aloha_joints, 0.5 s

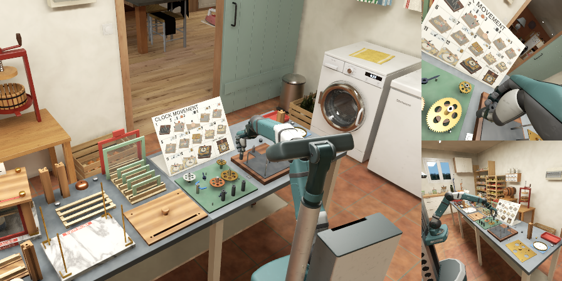R joints 7 28 81 34 0, 711 -61 148, -1 0 -100, 99 -12 -1, 9, tips 16 35 124, 22 57 125, 4 59 126. Torso joints 471. Base. Camera -659 747 1186, 77 -36 -53, -41 -91 3
[0.117, 0.494, 1.407, 0.601, 0.001, 0.09, 0.016, 0.035, 0.124, 0.022, 0.057, 0.125, 0.004, 0.059, 0.126, 0.471, 0.000, 0.000, 0.000]

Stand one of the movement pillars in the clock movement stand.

[0.198, 0.661, 1.121, 0.712, 0.000, 0.00, 0.016, 0.045, 0.121, 0.020, 0.052, 0.123, 0.004, 0.055, 0.123, 0.471, 0.000, 0.000, 0.000]
